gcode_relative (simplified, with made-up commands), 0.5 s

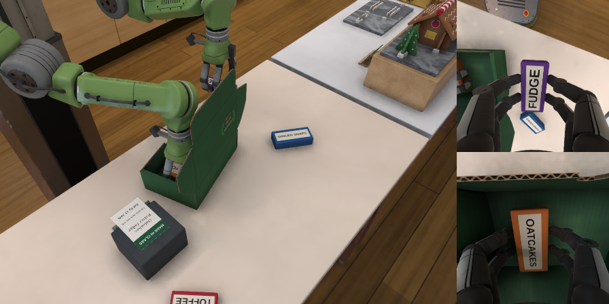R 517 -16 840, 0 -1 -100, -9 100 -1, 56, tips 18 -38 146, 18 34 146, -18 35 146, -18 -37 146. L 468 227 955, 0 0 -100, -10 100 0, 38, tips 18 28 146, 18 -25 146, -18 -26 146, -18 27 146. Base. Camera 920 -456 1570, -35 57 -74, 85 52 -1

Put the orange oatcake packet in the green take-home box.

T1 G91 G1 X-0.9 Y-0.2 Z28.3 A0.0 B0.0 C0.0 S59.6
T2 G91 G1 X0.2 Y-4.4 Z-0.1 A0.0 B0.0 C0.0 S22.6
